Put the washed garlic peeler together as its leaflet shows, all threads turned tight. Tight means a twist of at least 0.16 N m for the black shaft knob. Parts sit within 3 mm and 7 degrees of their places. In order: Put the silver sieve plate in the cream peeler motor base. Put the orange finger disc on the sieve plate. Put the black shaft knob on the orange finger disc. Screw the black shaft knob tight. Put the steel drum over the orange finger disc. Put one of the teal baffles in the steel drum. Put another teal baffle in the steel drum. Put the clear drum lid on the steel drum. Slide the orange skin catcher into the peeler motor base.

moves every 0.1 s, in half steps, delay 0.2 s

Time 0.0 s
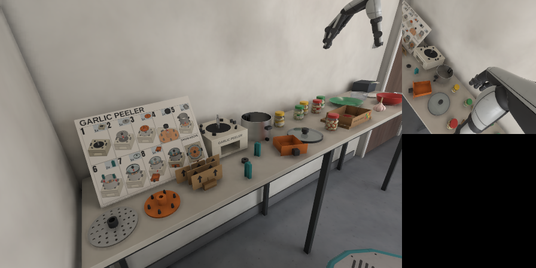C525 R644514459500600499428501569136t521485675i530648677m506649678r482650673l460647646e668451337

hold
B502503500
B508512500
R498500499 B517524500
B525535500
B530543500
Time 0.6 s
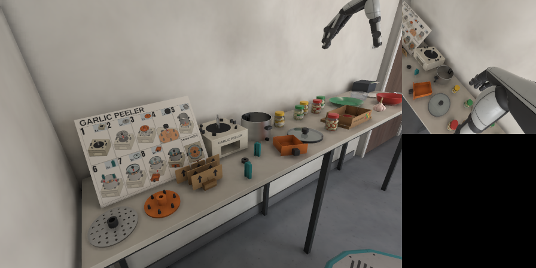C525 R641514459499600499428500569136t521484675i530648677m506649678r482650673l460647646e666451337

B532547500
B533549500
B532547500
B530543500
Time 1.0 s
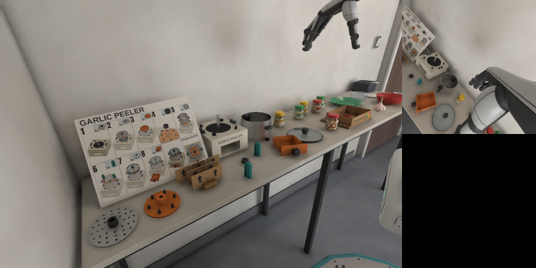C525 R617514454500600499428500569136t521484675i530648677m506649678r482650673l460647646e645451333

B524535500
B517525500
B509513500
hold
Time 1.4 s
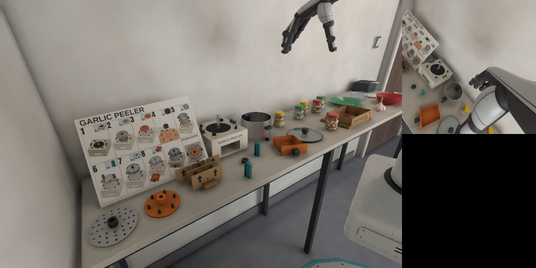C525 R596514449501600499428501569136t521484675i530648677m506649678r482650673l460647646e623451328

hold
hold
hold
hold
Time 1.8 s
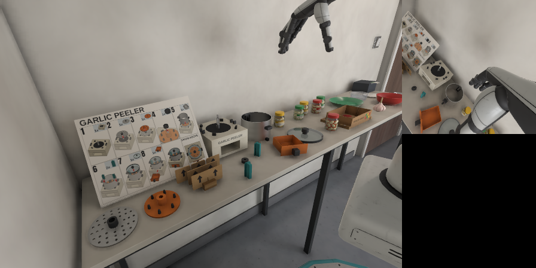C525 R594514449500600499428501569136t521484675i530648677m506649678r482650673l460647646e619451327

R500502500
R500512500e500514500
R500528498e500530500
R500542498e500540500
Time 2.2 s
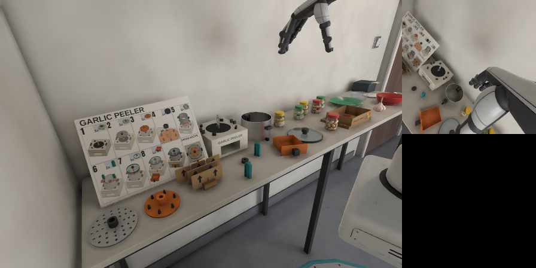C525 R594514449500600499428501569136t521484675i530648677m506649678r482650673l460647646e619451327

R500550500e500542500
R500550500e500542500
R502544500e500542500
R502540500e500542498
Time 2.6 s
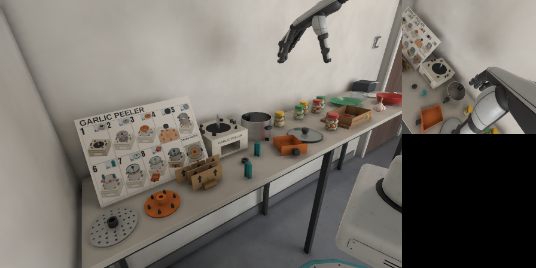C525 R594524449500600499428501569136t521484675i530648677m506649678r482650673l460647646e619459327

R500538500e500542500
R500540498e500542500
R500538498e500542500
R500540500e500542500
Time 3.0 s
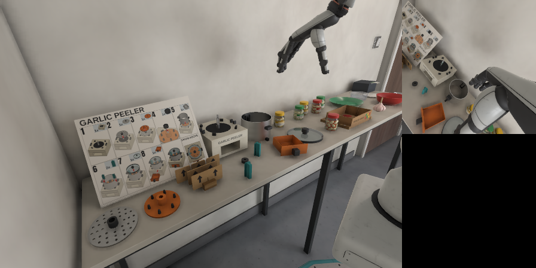C525 R594533449500600499428501569136t521484675i530648677m506649678r482650673l460647646e619468327

R500538500e500542500
R500530500e500542500
R500514500e500528500
hold
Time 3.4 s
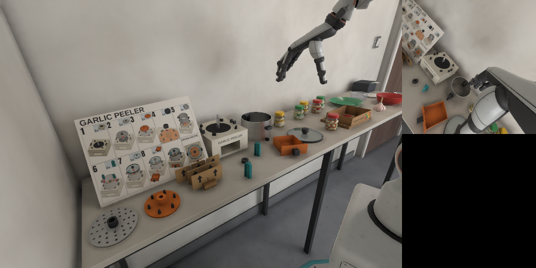C525 R594542449500600499428501569136t521484675i530648677m506649678r482650673l460647646e619477327

hold
hold
hold
hold
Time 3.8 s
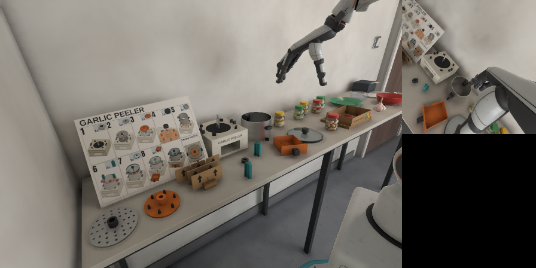C525 R594543449500600499428501569136t521484675i530648677m506649678r482650673l460647646e619481327

hold
Ri501500500m501500500r500485502l500497502
Ri503500500m502500500r501441491l502469509
Ri503500500m503500500r502417458l509424494
Rr503431425l510415454
Rr502470436l506447436
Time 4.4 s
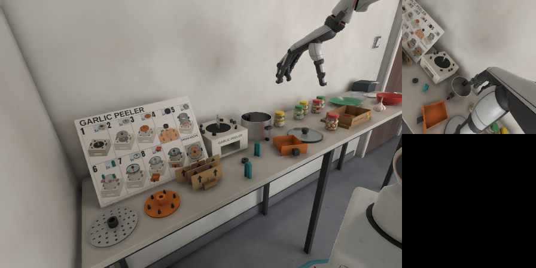C525 R594543449500600499428501569136t521485675i532648677m507649678r483606670l462625654e619481327

Rr501495467l501487453
Ri501500500r501500492l500502479
R500500498i501498501r501500497
R486504491t500506501i500491501m500494500l501501495
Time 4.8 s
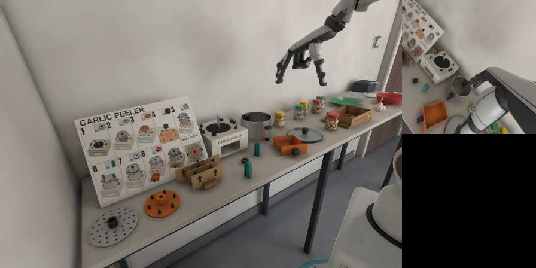C525 R594543449500600499428501569136t521484675i533648677m509649678r485557596l469554591e619481327

R464512478t500511502i500486501m500488500
R440518463500498500500t500512501i500488500m500488500
R421522453t500512500i500490499m500488500
R412526449500496500500t500510500i500489500m500488500
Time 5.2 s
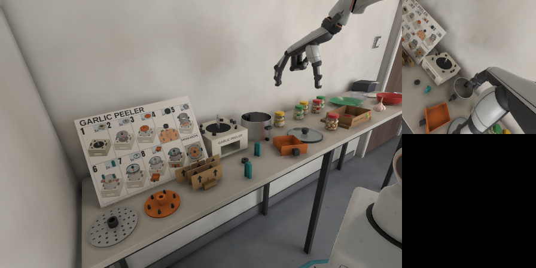C525 R589545446500600499428501569124t521493677i533636678m509640678r486557594l470556585e619481325

R409526448t500511500i500488500m500488500
R409526448500496502500t500511500i500487500m500488500
R407526448t500510500i500488500m500488500
R410526450t500510500i500488500m500488500
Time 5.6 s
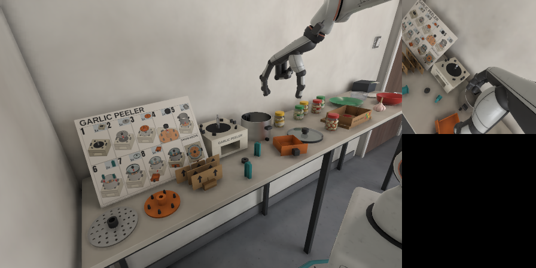C525 R567552434501600499426502567091t522509677i533619678m509623678r486557594l470556585e624482317

R411528447501496504500t500510500i500488500m500488500
R409528448t500510500i500489500m500488500
R409528448t500510500i500495500m500489500
R409526448499498502500t500510500i500496500m500495500
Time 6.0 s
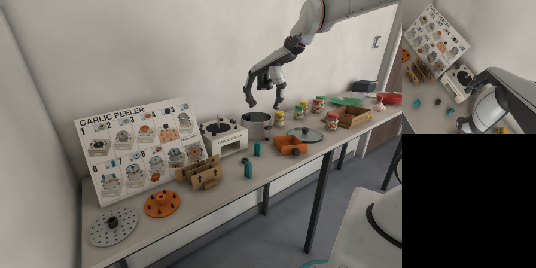C525 R547558422501600500424501565063t521521677i533604678m509607678r486557594l470556585e630483318

R409526448499496502500t500499500i500498500m500499500
R407528448t500508498i500493499m500495498r500500498l501500498
R409526448499496504500t500503500i501500500m500498500r499500500l501500500
R409526448t500507499i500498499m500497499r499500500
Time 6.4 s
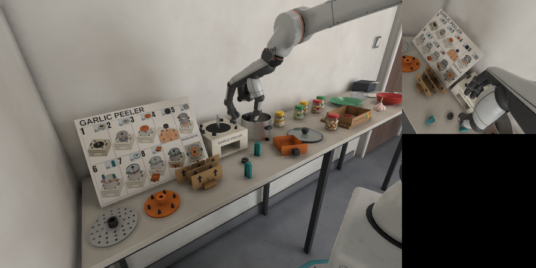C525 R530563413502600500423501564052t521527677i533600678m509602678r486557594l470556584e631482323

R412528449500498502500t501516497i499494498m500493498r500501497l500500498
R409528448500496502500t500501500i499500500m501500500r500501500l500499500
R407526448t500496501i500504501m500503501r500500501
R410526450499498502500m500505502l500500502
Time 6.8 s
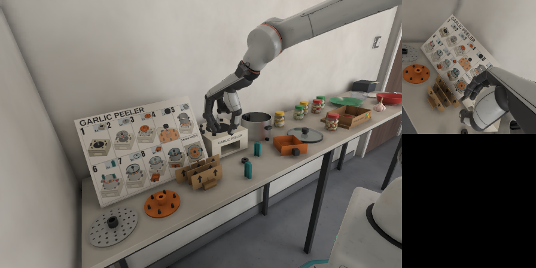C525 R510569401502600500422501563032t522541675i533594676m509595676r486557592l470556583e626481331

R410528450499498502500
R410528450499496504500
R412526449
R412526449499498502500
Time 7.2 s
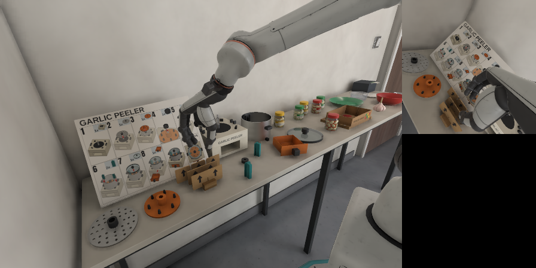C525 R490575390502600500421501561045t522533676i533599678m509600678r486557594l469555585e613480338

R410526450499498502500
R410528450500496502500
R412526449
R412526451499498504500
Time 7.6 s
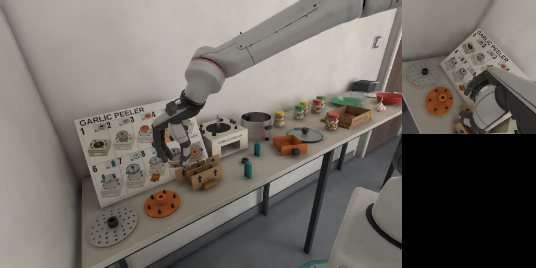C525 R470581379501600500419501559045t522533676i533600678m509600678r486557594l469556585e597483341

R412526451499498504500
R412526451
R410526452500496502500
R410526452
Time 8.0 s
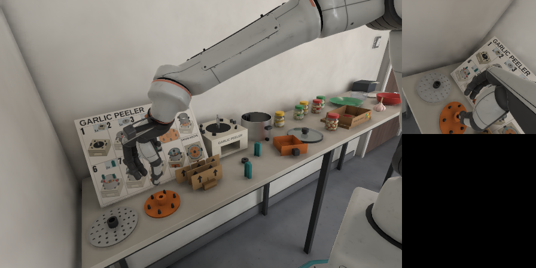C525 R451587367501600500418501558045t522533676i533600678m509600678r486557594l469556585e580489341

R415526453499498504500
R431526461499498504500
R458530477
R481522490
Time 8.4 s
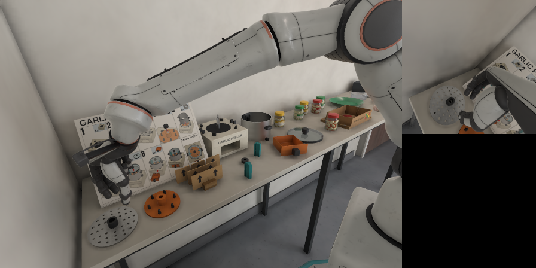C525 R431594356501600500417501556045t522533676i533600678m509600678r486557594l469556585e563500338

hold
hold
hold
hold
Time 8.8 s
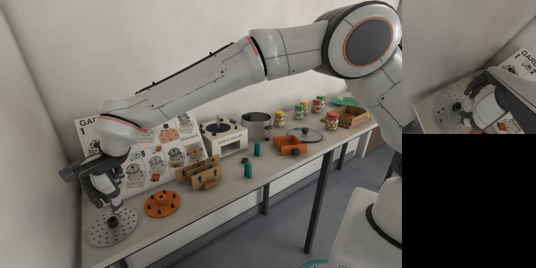C525 R427598354501600500417500556045t522533676i533600678m509600678r486557594l469556585e557505337

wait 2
R505496503
hold
R504496501
hold
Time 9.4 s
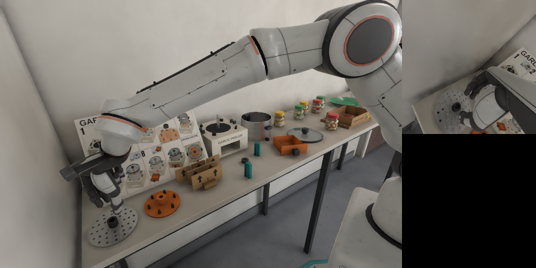C525 R427597355500600500417500556045t522533676i533600678m509600678r486557594l469556585e558505338

hold
R500520490
R498540482502498500500
R501550485
R501542494500500502500
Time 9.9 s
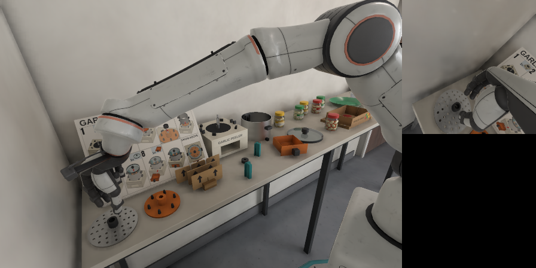C525 R427599354500600500417500556045t522533676i533600678m509600678r486557594l469556585e557505337

R501534498
R502522500
R504510499
hold
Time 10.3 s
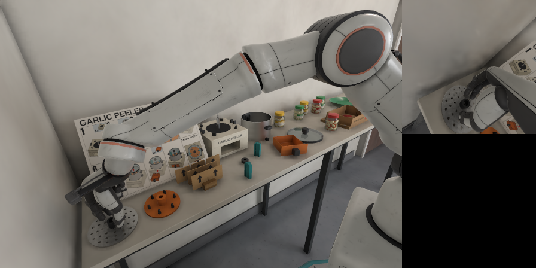C525 R427609352500600501417500555045t522533676i533600678m509600678r486557594l469556585e554508336

hold
hold
Rt500505500i500496500m500495500
hold
Ri500496500m500495500
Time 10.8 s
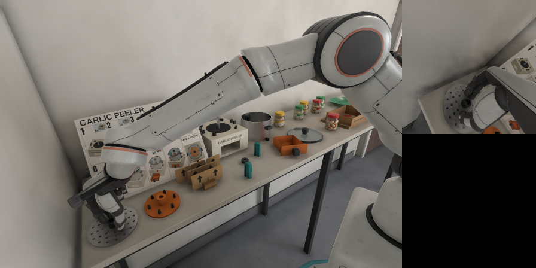C525 R427610352500600500417500555045t522533676i533600678m509600678r486557594l469556585e554508336

Rt500504500i500496500m500495500
Ri500496500m500495500
Rt500503500i500496500m500495500
Rt499504500i500496500m500495500
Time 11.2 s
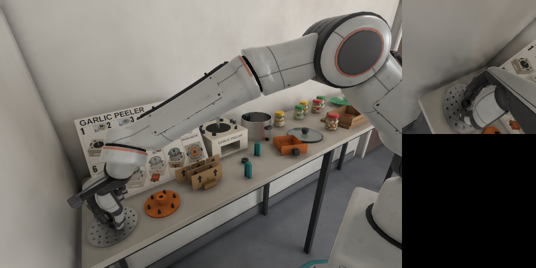C525 R427610352500600500417500555032t522539676i533593678m509591678r486557594l469556585e554508336

Ri500496500m500495500
Rt500504500i500496500m500500499
Rt500504500i500496500
Rt500504500i500501500m500502500
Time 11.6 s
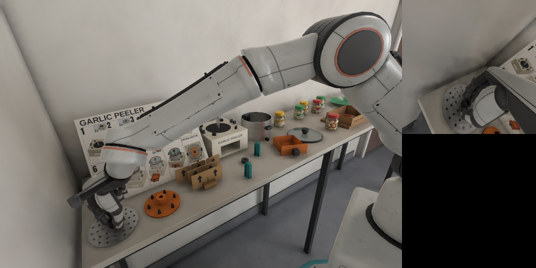C525 R427610352500600500417500555024t521543676i533589678m509587678r486557594l469556585e554508336

Rt500500499i500499500
Rt501505499i500496499m500498500r500500499l501500499
Rt501510497i499493498m500495498r500500496l501500496
Rt501514496i499492497m500493497
Rr500500496l501501496
R505484503i499492498r500500496l501501496
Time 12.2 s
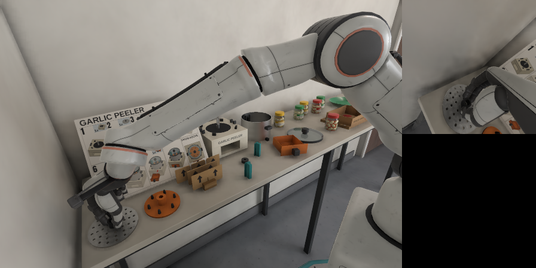C525 R427610352500600500417500555021t521546676i534588678m509588678r486557592l470556583e554508336

R509462504t501510498i498493499m500496499r500501496
R524440513t501508498r500501496l500501497
R546426522r500501496l500501497
R563420532t502511497r500501496l500501497
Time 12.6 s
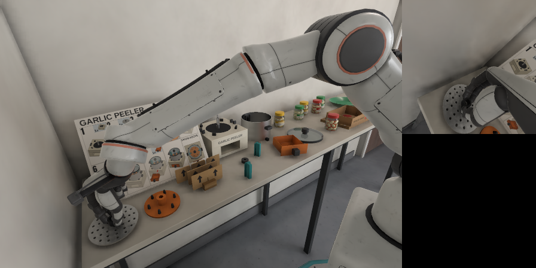C525 R428608352500600500417500555019t521547676i534587678m509587677r486557587l470557578e556507337

R568418535t502513497i499492497m500495498r500501496l500501497
R570418535l500501497
R570420533r499502498l500501498
R570420535
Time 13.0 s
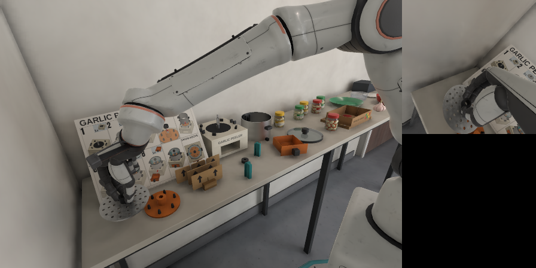C525 R439591358499600501417499555019t521546676i533587678m509587677r486558582l469558574e569495338

R571424539
R573430546t503513496r500502499
R575438554
R575450562
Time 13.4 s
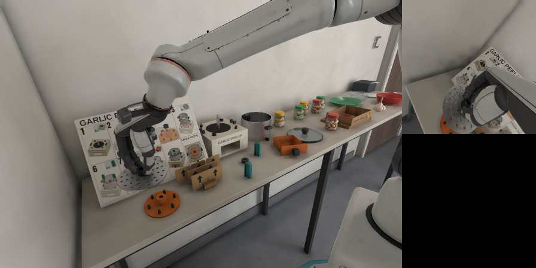C525 R454575366499600501417499555019t521546676i534587678m509587677r486560580l469559572e586487340

R574464571
R574476577
R573486581
R571492584501502498500
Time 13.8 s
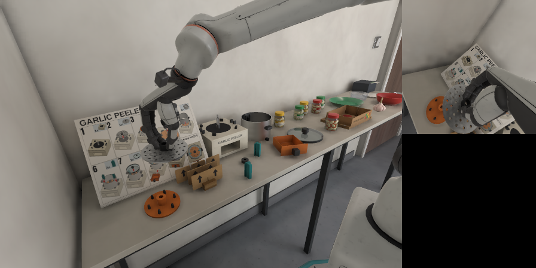C525 R470564379499600500417499555019t522547676i534587678m509587677r486561579l469559572e600482340

R570496586
R568498587
R568498585
R566498585
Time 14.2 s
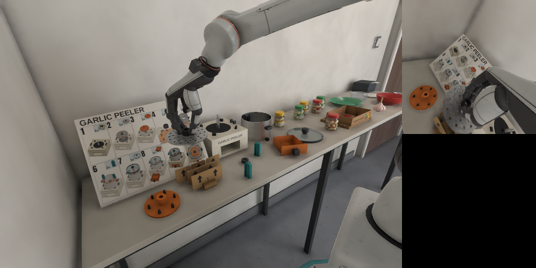C525 R485562397499600500417499556019t522547676i534587678m509587677r486561579l469559572e609481340

R562498588
R555498592
R550498597
R543498601
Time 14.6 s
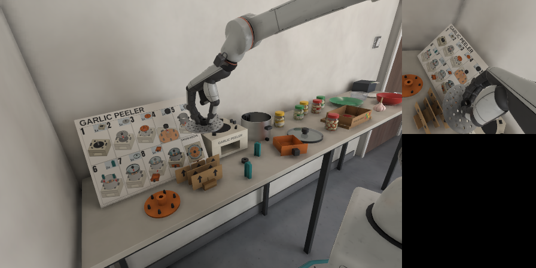C525 R499563416499600500417500556019t522547676i534587678m509587677r486561579l469559572e612481341

R533498603
R525498603
R521498604502502500500
R516504585
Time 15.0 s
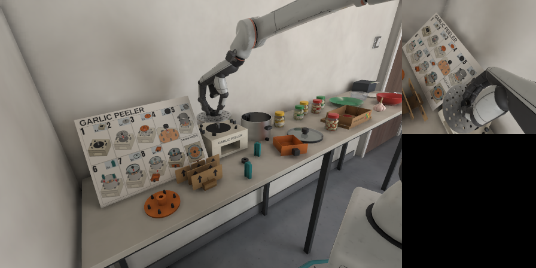C525 R508562437500600500417500556019t522547676i534587678m509587677r486561579l469559572e607482348

R511514555
R506514525
R504506507
hold
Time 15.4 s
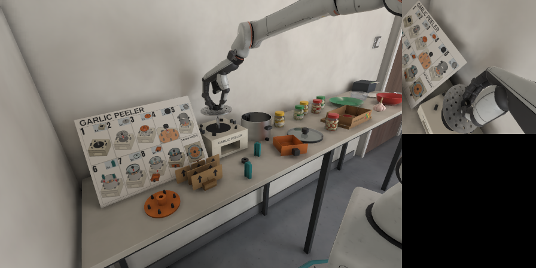C525 R511564456500600499417500556019t522547676i534587678m509587677r486561579l469559572e602485359

hold
hold
hold
R499498496
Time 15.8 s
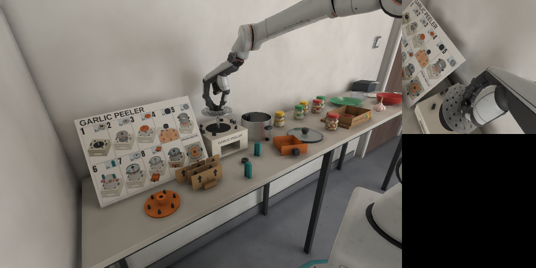C525 R511565457500600500417500556019t522547676i534587678m509587677r486561579l469559572e602485360

hold
hold
hold
R506512501
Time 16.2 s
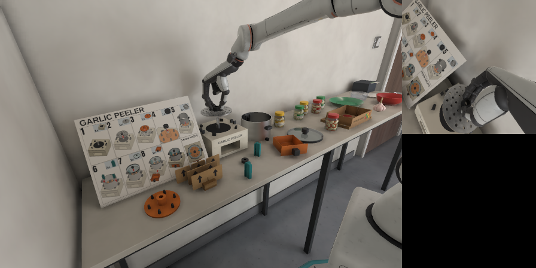C525 R511565457500600500417500556019t522547676i534587678m509587677r486561579l469559572e602485360

R511526504499500502500
R509534504
R504532501
R502536500
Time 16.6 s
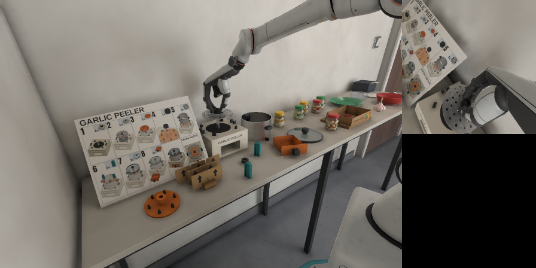C525 R512570458499600500417499556019t522547676i534587678m509587677r486561579l469559572e602486360

R502540500
R502546500
R501546498
R501538498
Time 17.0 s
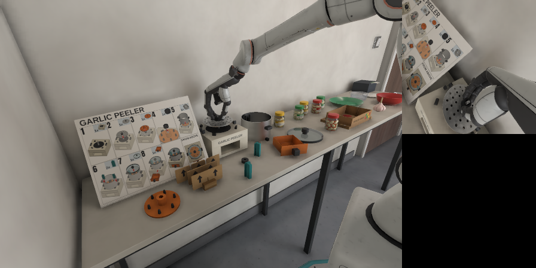C525 R512580458499600500417499556019t522547676i534587678m509587677r486561579l469559572e600486362

R502526500
hold
R501502498
hold
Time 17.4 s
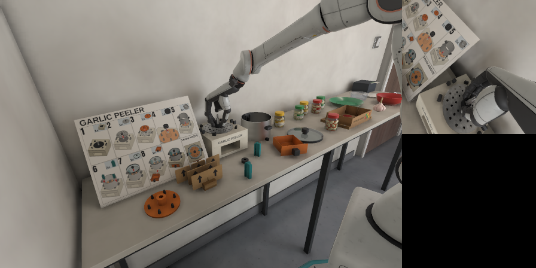C525 R512585458499600500417499556019t522547676i534587678m509587677r486561579l469559572e599487364

hold
Rt502509498i499493498m500496499
Rt501503499i500498499m500499499
Rt500499500i500501500m500501500
Rt500499500i500501500m500501500
R501500498t500498500i500502500m500502500
R501496498t500497500i500502500m500503500
R501476498t500493500i499506500m500506500r500499502l500499502
R501450498t500492500i499506500m500507500
R502430500m500505500r500497508l501497507
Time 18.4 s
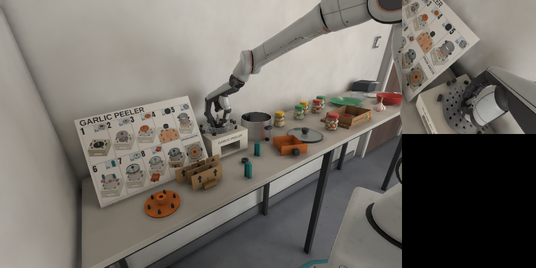C525 R512585458499600500417499556024t521544676i534590678m509590677r486561579l469559572e599487364

R502422500t500498501i500502500r500498505l501499504
R501412498r500496506l502497505
R498402490500502500500r500497505l501498504
R483414463500504500500l501498504
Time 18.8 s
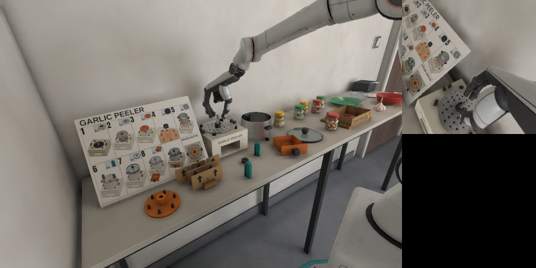C525 R512573458499600500417499556038t521537676i533596678m509596677r486558586l469556578e601486361

R464436435500504498500r500500503
R451462415r500501502l500501502
R445480406500502500500
R443494400r500501502l500501502
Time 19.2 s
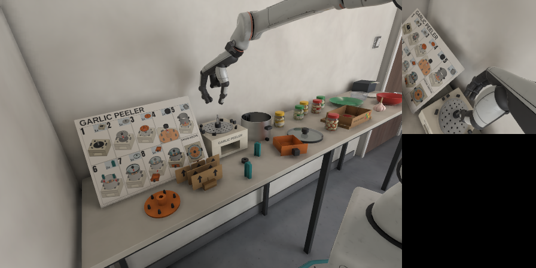C525 R508555450499600500419499558038t521537677i534596678m509596677r486555591l470554582e603484355

R446502404500502500500
R447512406498502500500
R447520406498502500500
R447530406498502500500
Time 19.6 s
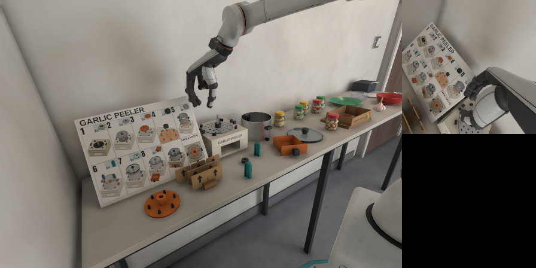C525 R496553430499600501420499560038t521537677i534596678m509596677r486557593l470555584e605482347

R448538410500502500500
R451552415498502500500
R454558420499502502500
R457564424499504502500
